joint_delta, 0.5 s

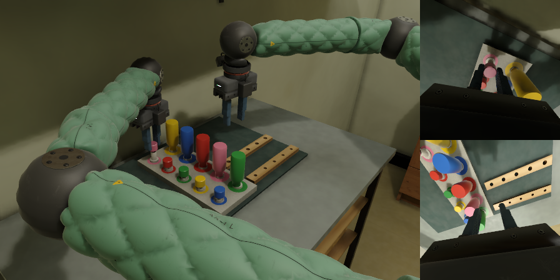R joints 100 42 -91 108 -82 93 -105, 740 -140 182, 0 0 -100, -15 -99 0, 41. L joints 94 19 -95 74 -86 87 -117, 924 -1 87, 0 0 -100, 15 -99 0, 27. Torso joints 588. Base. Camera 236 523 610, 57 -64 -51, -74 -67 1

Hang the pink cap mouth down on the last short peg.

L489499496499492490500496 B500500500
